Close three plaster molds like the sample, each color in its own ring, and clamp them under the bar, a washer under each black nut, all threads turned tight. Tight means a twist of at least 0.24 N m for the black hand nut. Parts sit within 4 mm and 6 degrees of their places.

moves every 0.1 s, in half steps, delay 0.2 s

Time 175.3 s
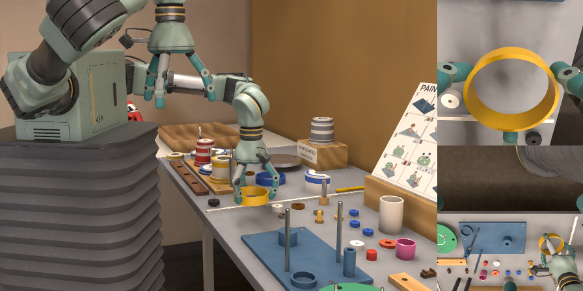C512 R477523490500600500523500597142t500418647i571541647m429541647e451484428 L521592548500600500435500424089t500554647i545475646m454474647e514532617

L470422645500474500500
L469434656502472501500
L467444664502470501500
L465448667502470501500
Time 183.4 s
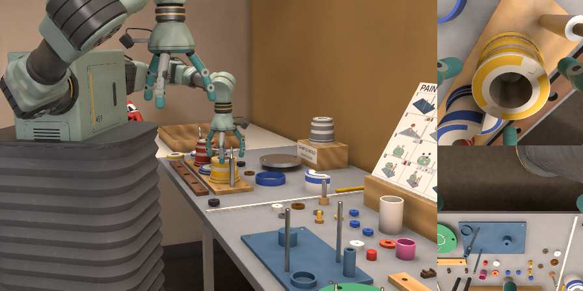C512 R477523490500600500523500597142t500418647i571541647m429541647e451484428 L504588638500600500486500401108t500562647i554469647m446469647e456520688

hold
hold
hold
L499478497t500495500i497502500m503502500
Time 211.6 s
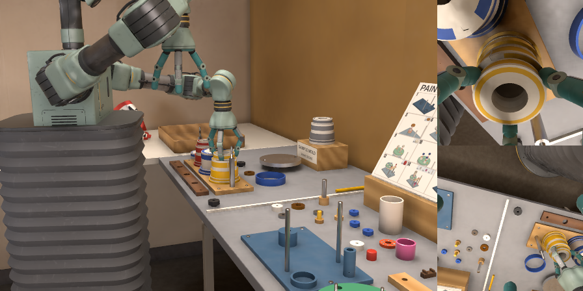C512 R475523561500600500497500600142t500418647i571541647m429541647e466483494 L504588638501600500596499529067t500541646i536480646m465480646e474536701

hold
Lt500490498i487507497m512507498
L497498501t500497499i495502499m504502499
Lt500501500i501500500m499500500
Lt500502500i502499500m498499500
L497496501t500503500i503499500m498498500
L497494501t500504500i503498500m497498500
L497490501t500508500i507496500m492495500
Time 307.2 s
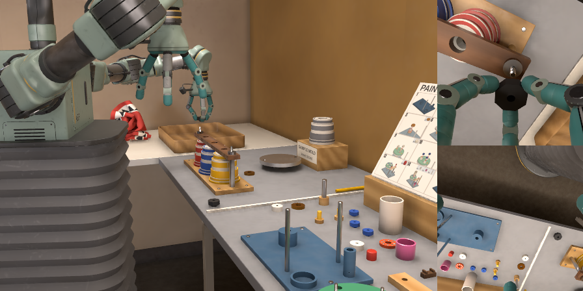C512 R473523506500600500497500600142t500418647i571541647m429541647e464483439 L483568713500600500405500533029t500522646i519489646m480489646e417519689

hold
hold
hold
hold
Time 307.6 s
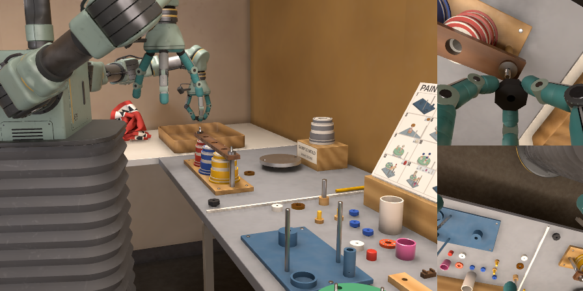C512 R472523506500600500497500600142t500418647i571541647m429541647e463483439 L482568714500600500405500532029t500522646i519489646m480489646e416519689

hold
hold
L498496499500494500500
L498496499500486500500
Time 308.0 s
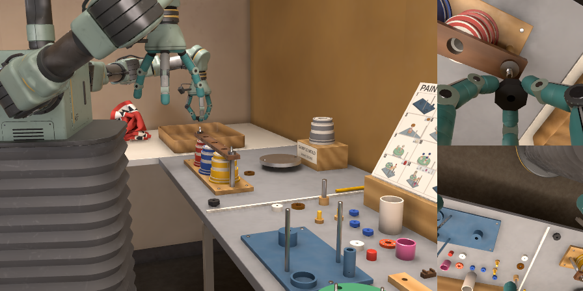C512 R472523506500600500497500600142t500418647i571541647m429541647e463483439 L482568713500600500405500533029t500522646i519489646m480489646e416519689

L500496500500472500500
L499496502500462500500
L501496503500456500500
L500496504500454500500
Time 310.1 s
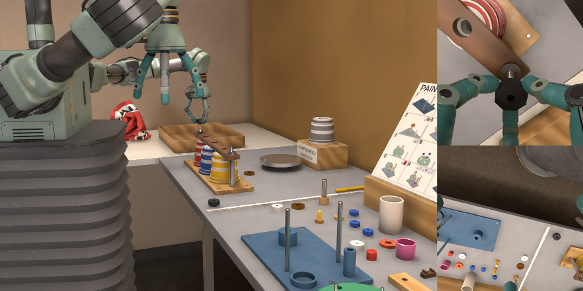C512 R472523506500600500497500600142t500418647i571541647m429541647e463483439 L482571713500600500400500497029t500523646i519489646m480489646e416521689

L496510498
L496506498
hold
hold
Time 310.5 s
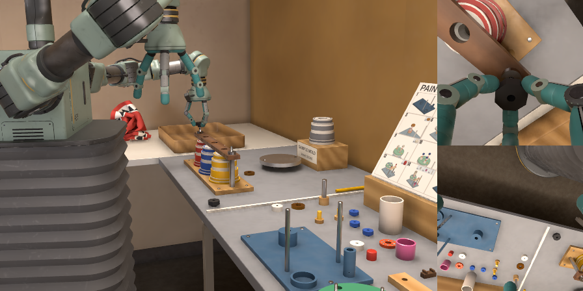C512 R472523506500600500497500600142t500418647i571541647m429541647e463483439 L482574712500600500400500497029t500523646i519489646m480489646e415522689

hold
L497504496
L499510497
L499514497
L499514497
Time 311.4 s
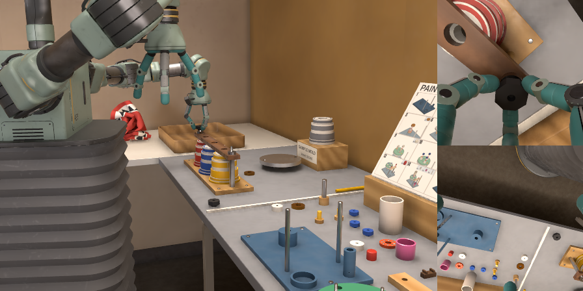C512 R472523506500600500497500600142t500418647i571541647m429541647e463483439 L482577712500600500400500497029t500523646i519490646m480489646e415523689

L498500499500518500500t499488495i485508492m515509492
L496500498500536500500t499486494i482509491m517511491
L496498498500566500500m518511491
L497498501500590500500t499485494i483510491m518510490
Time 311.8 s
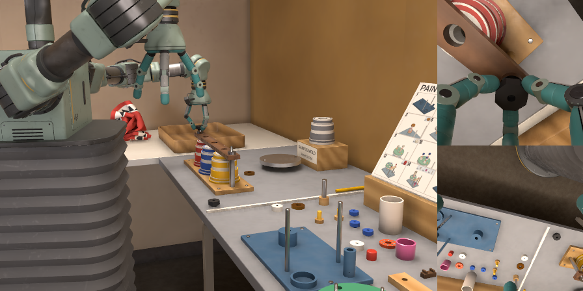C512 R472523506500600500497500600142t500418647i571541647m429541647e464483439 L482577712500600500400500500029t500523646i519490646m480489646e415523689

L497498501500616500500m519510490
L497498501500634500500
L497498501500646500500
L497498501501652498500
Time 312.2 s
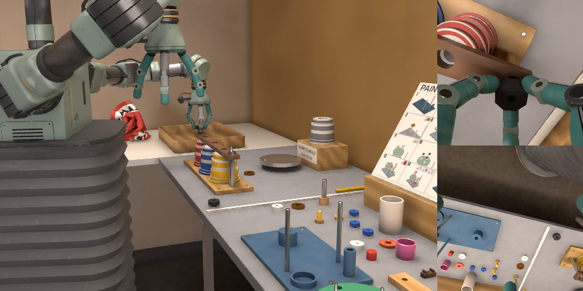C512 R472523506500600500497500600142t500418647i571541647m429541647e464483439 L481577712500600500410500543028t500522646i519490646m480489646e415522689

L498498499501654498500
L498498499501656498500
L498498499500656500500
L500500500500656500500
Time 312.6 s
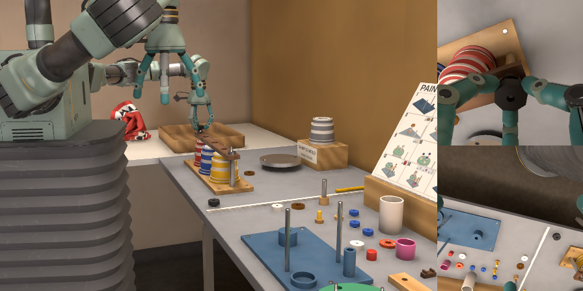C512 R472523506500600500497500600142t500418647i571541647m429541647e464483439 L481577712500600500464500593028t500522646i519489646m480489646e415521689

L501500498500654500500
L499498497500654500500
L499498497500654500500
L499498497500654500500
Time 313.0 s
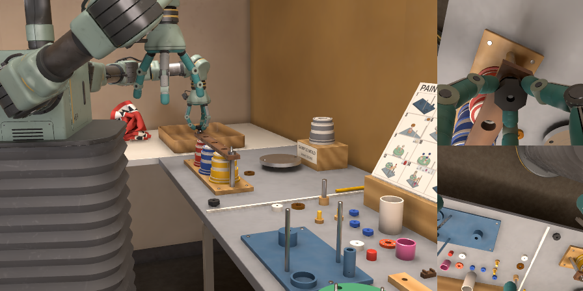C512 R472523506500600500497500600142t500418647i571541647m429541647e464483439 L481577713500600500541500591028t500522646i519489646m480489646e415521689

L499498497500654500500
L499498497500654500500
L499498497500656500500
L497498496500656500500
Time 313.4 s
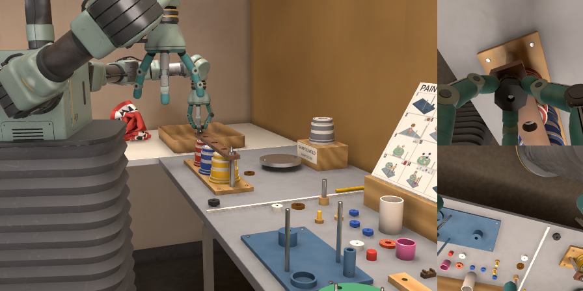C512 R472523506500600500497500600142t500418647i571541647m429541647e464483439 L481577713500600500593500536028t500522646i519489646m480489646e415520689

L497498496498654499500
L497498496498654499500
L497498496500654500500
L497498496500654500500
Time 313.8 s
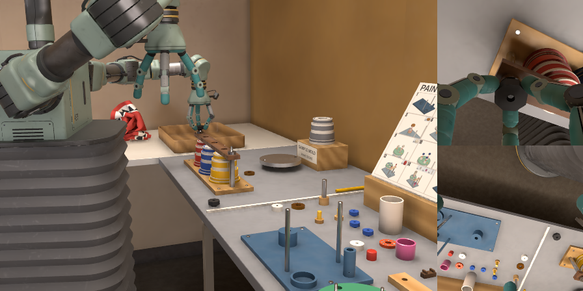C512 R472523506500600500497500600142t500418647i571541647m429541647e463483439 L482577713500600500591500459028t500522646i519489646m480489646e415519689

L497498496500654500500
L497498496500654500500
L497498496500654500500
L496498498500648500500
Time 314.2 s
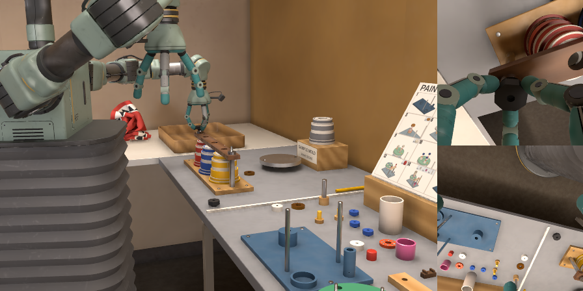C512 R472523506500600500497500600142t500418647i571541647m429541647e463483439 L482577713500600500535500406028t500522646i519489646m480489646e415519689

L496498498500612500500
hold
hold
hold
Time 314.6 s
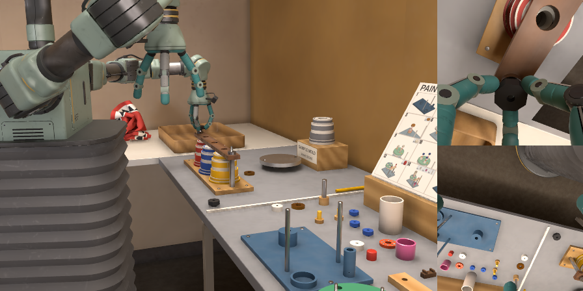C512 R472523506500600500497500600142t500418647i571541647m429541647e463483439 L482577713500600500467500406028t500522646i519489646m480489646e415518689

hold
hold
Lt500489495i486508493m514508493
L496498498500494500500t500496499i495503498m505503498
L496498498500482500500t500501500i501500500m499500500
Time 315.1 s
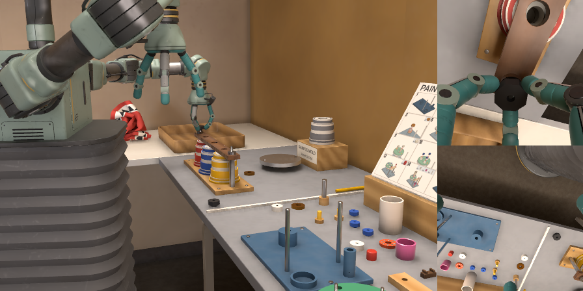C512 R472523506500600500497500600142t500418647i571541647m429541647e463483439 L482577713500600500459500409028t500522646i519489646m480489646e415518689

L496498498500466500500t500502500i502499500m498499500
L496500498500440500500t500503500i502499500m497499500
L496498498502414501500t500504500i503498500m497498500
L496496498502386501500t500505500i505497500m496498500e504498502
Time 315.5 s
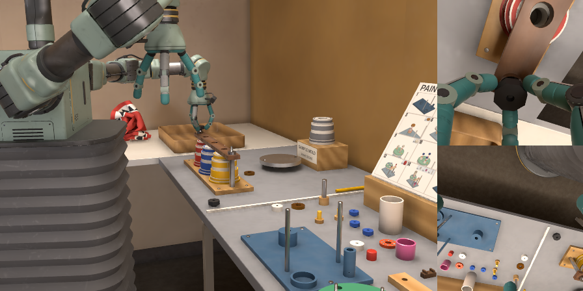C512 R472523506500600500497500600142t500418647i571541647m429541647e463483439 L482577713500600500467499405033t500524646i522488647m479488646e415518689

L497496496500364500500t500504500i504497500
L499496497501350498500t500503500
L499496497501344498500
L498496499500342500500
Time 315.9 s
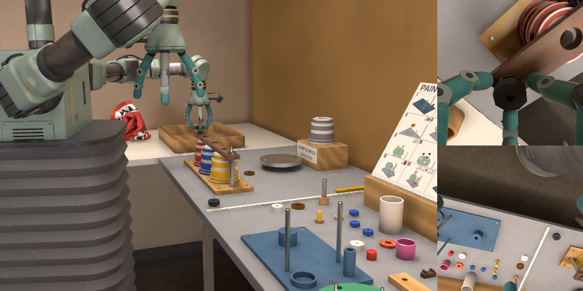C512 R472523506500600500497500600142t500418647i571541647m429541647e463483439 L481577713500600500523500403043t500529646i526485647m475486646e415518689

L496496498500340500500m499499500
L496496498500340500500
L497496496500340500500
L497496496500340500500
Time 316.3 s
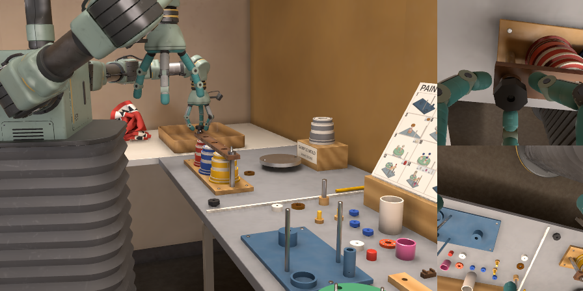C512 R472523506500600500497500600142t500418647i571541647m429541647e463483439 L481577713500600500586500449045t500530646i527485647m474485646e414519689

L499496497500340500500
L499496497500340500500
L499496497500340500500
L497496496500340500500
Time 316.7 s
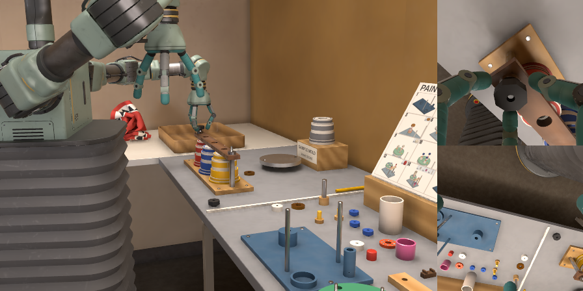C512 R472523506500600500497500600142t500418647i571541647m429541647e463483439 L481577713500600500596500528045t500530646i527485647m473485646e414520689

L496498498500340500500
L496496498500340500500
L496496498500340500500
L497496496500340500500
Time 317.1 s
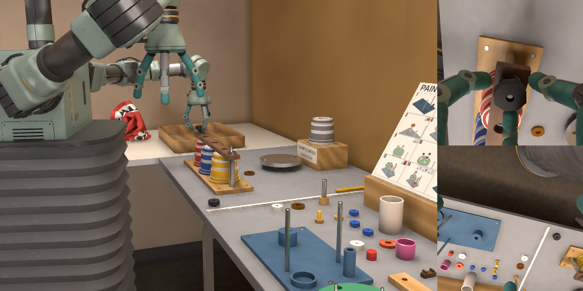C512 R472523506500600500497500600142t500418647i571541647m429541647e463483439 L481577713500600500546500589045t500530646i527485647m473485646e414521689

L499498497500340500500
L499498497500340500500e512502499
L499498497500340500500
L496496498500340500500
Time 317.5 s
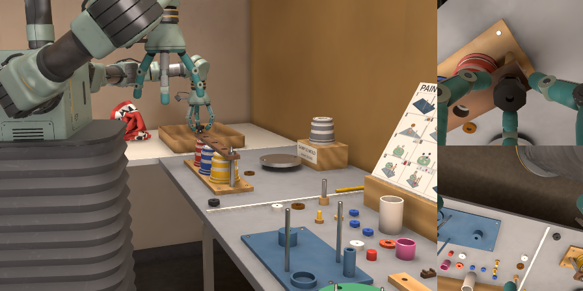C512 R472523506500600500497500600142t500418647i571541647m429541647e463483439 L481577713500600500467500594045t500530646i527485647m473485646e414522689

L497496496500340500500
L497496496500340500500
L497496496500340500500
L498496499500340500500
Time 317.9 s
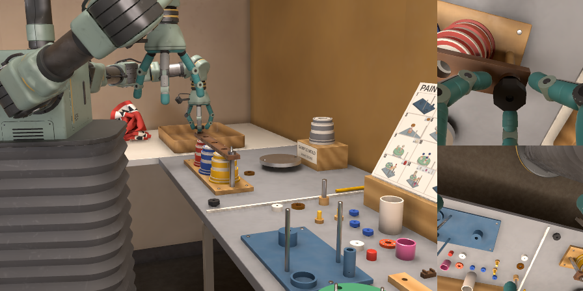C512 R472523506500600500497500600142t500418647i571541647m429541647e463483439 L481577713500600500408500540045t500530646i527485647m473485646e414522689

L498496499500346500500
L498496499500384500500
hold
hold
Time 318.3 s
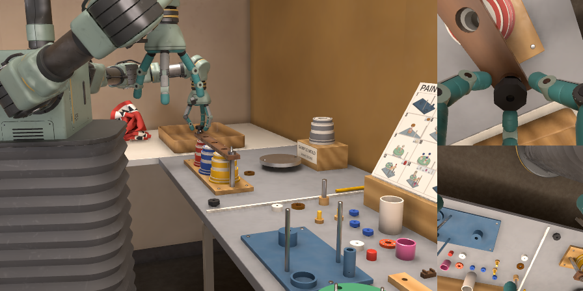C512 R472523506500600500497500600142t500418647i571541647m429541647e463483439 L482577713500600500407500462045t500530646i527485647m473485646e415523689

hold
L496498498500496500500
hold
hold
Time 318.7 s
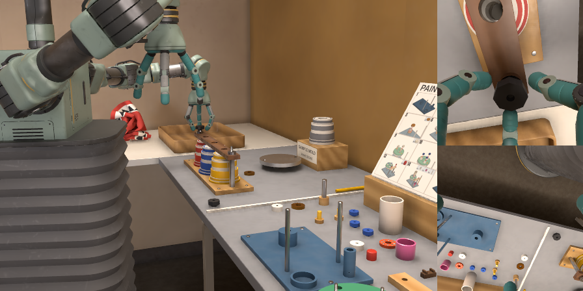C512 R472523506500600500497500600142t500418647i571541647m429541647e463483439 L482577713500600500418500443045t500530646i527485647m473485646e415524689

L497496496500502500500t500496500i496502500m503502500
L497496496500506500500
L497496496501516498500t500495500i496502500m503502500
L496496498501528498500t500495500i496502500m503502500
L496496498501552498500t500496500i496502500m503502500
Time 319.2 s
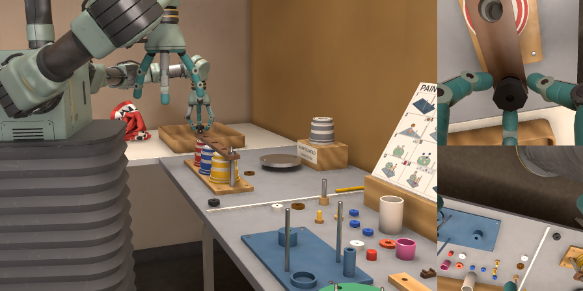C512 R472523506500600500497500600142t500418647i571541647m429541647e463483439 L481577713500600500417500444040t500528646i524486647m475486646e415524689

L496496498500578500500t500496500i496503500m503502500
L497496496500610500500t500501500i500501500m503502501
L498498499500634500500t500501500m503502501
L498498499500648500500t500496499i495504498m503501499
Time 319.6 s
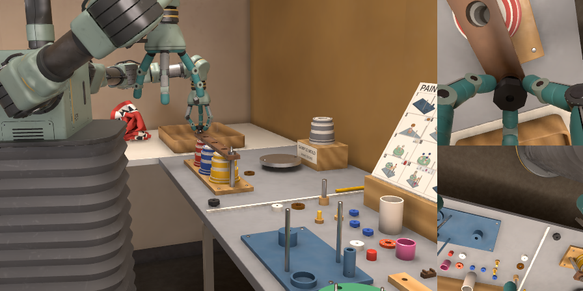C512 R472523506500600500497500600142t500418647i571541647m429541647e463483439 L481577713500600500408500462032t500523647i521487647m479488646e414523689

L498498499500656500500t500488496i486508494m511505494
L497496496500660500500t500482492i479512489m519509489
L497496496500660500500t500488495i484511492m515506493
L497494496500662500500t500488495i484512492m516506493
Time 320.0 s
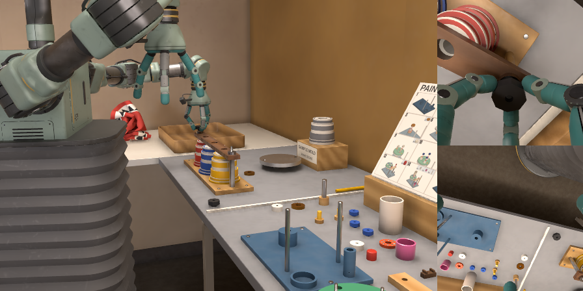C512 R472523506500600500497500600142t500418647i571541647m429541647e464483439 L481577713500600500405500530030t500522647i520487647m480490646e415523689

L497494496500660500500t500486494i482514490m518507491
L497494496501662498500t500488495i485513492m516506493
L497496496501660498500t500486494i483514490m518507491
L497494496501662498500t500484493i481515489m520508490
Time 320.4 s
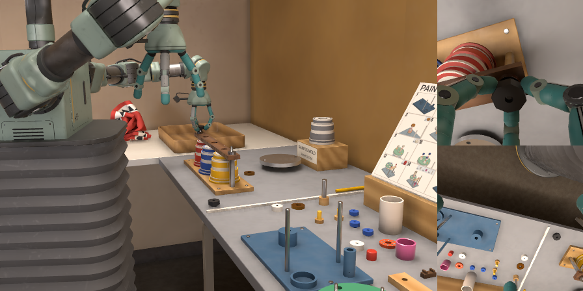C512 R472523506500600500497500600142t500418647i571541647m429541647e463483439 L481578713500600500457500590028t500521646i519487646m480490646e415522689

L497496496500662500500i480515488m521508489
L497494496500662500500
L497496496500660500500m522508489
L496494498500660500500
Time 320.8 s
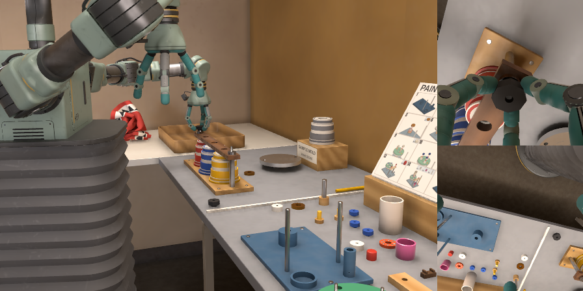C512 R472523506500600500497500600142t500418647i571541647m429541647e463483439 L482578713500600500537500593028t500521646i519488646m480490646e414521689

L495494497500660500500
L496494498500662500500
L496494498501662498500
L496494498501662498500t500483492i480516488m521507489
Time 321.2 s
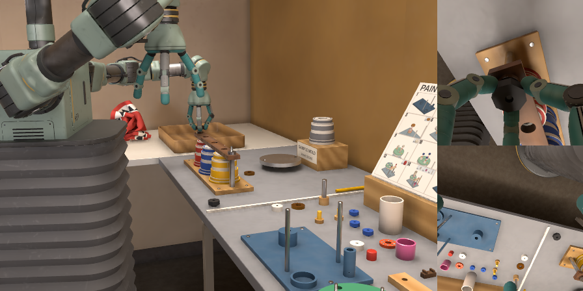C512 R472523506500600500497500600142t500418647i571541647m429541647e463483439 L482578712500600500593500537028t500521646i519488646m480490646e415520689

L496494500501660498500
L496494500500660500500
L497496501500660500500
L497496501500662500500
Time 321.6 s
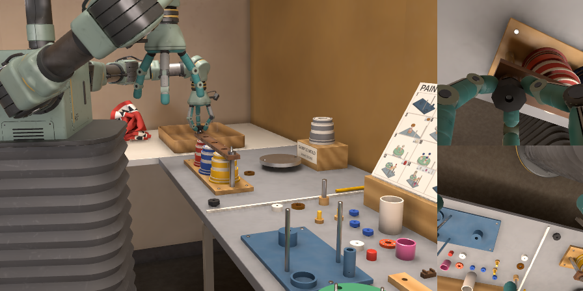C512 R472523506500600500497500600142t500418647i571541647m429541647e463483439 L482578712500600500590500457028t500521646i519488646m481490646e414520689

L498494499500662500500
L498494499500662500500
L498494499500654500500m521506489e509490500
L498494499500616500500
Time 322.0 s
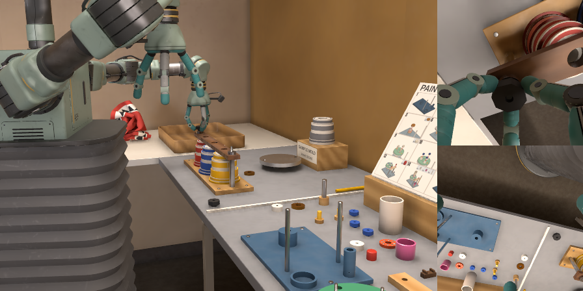C512 R472523506500600500497500600142t500418647i571541647m429541647e463483439 L481578712500600500530500405028t500521646i520489646m481490646e414519689

hold
hold
hold
hold
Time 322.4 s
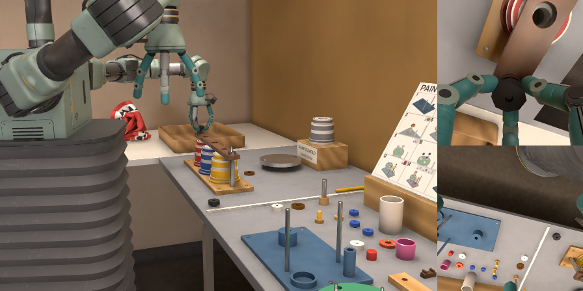C512 R472523506500600500497500600142t500418647i571541647m429541647e464483439 L481578713500600500465500406028t500521646i520489647m481490646e414518689

hold
Lt500487495i484512492m516506493
L499494497501494498500t500496499i494504498m506502498
L499494497501482498500t500501500i501500500m499500500
L499496497501466498500t500502500i502499500m498499500
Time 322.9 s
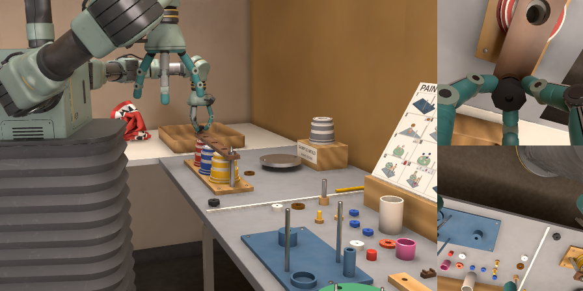C512 R472523506500600500497500600142t500418647i571541647m429541647e464483439 L481578713500600499461499408028t500522646i520489647m481490646e414518689

L499496497502440501500t500503499i502498499m498498499
L499496497502414501500t500503499i503498499m497498499
L499496497500386500500t500506500i504497500m495497501
L498496499500366500500t500505500m496497501
